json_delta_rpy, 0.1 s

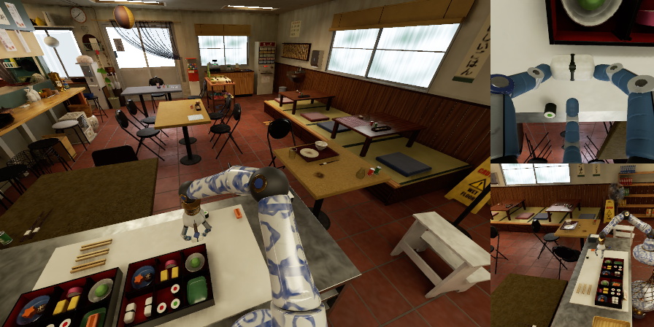R 579 157 905, 9 4 -100, 49 87 8, 53, tips 0 -36 147, 31 19 147, -28 16 145. Base. Camera 24 122 1598, 79 -27 -55, -32 -95 0

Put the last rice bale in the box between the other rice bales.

{"arm": {"position": {"x": -17.5, "y": 18.3, "z": 0.4}, "rotation": {"roll": -1.3, "pitch": -0.2, "yaw": -8.7}, "grip": 0.27}}
